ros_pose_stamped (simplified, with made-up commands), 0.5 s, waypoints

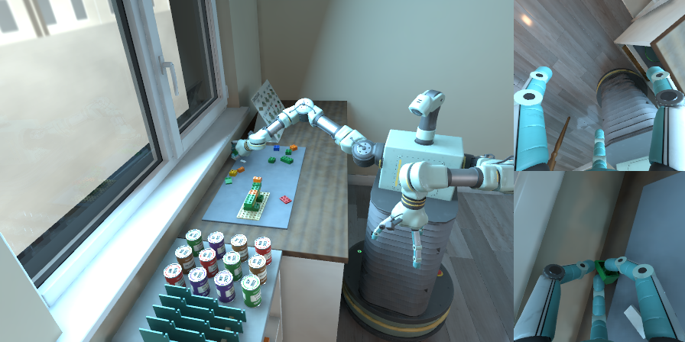R 19 -899 44, -31 -79 -53, 5 55 -84, 19, tips 0 -16 145, 16 8 145, -16 8 146. L 510 -16 130, 0 0 -100, 0 -100 0, 142, tips 0 82 147, 71 -41 147, -71 -41 147. Base. Camera 1325 -52 841, -75 -41 -51, -44 89 -7
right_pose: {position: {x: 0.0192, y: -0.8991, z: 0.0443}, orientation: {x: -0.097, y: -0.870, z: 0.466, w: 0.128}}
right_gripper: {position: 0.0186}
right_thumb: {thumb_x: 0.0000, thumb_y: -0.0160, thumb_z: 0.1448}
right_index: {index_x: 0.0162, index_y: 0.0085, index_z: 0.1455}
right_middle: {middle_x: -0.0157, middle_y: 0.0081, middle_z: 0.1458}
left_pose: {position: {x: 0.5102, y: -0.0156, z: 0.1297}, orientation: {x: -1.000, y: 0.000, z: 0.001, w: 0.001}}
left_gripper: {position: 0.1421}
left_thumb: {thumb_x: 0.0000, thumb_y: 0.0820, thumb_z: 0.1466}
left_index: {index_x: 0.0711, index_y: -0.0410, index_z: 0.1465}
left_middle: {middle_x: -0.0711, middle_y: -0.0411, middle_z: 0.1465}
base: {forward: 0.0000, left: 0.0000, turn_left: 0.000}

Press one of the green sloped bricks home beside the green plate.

right_pose: {position: {x: -0.0075, y: -0.8454, z: 0.0443}, orientation: {x: -0.213, y: -0.861, z: 0.440, w: 0.140}}
right_gripper: {position: 0.0036}
right_thumb: {thumb_x: 0.0000, thumb_y: -0.0143, thumb_z: 0.1441}
right_index: {index_x: 0.0059, index_y: 0.0048, index_z: 0.1412}
right_middle: {middle_x: -0.0027, middle_y: 0.0060, middle_z: 0.1398}
left_pose: {position: {x: 0.5102, y: -0.0148, z: 0.1305}, orientation: {x: -1.000, y: 0.000, z: 0.001, w: 0.000}}
base: {forward: 0.0007, left: 0.0002, turn_left: 0.000}
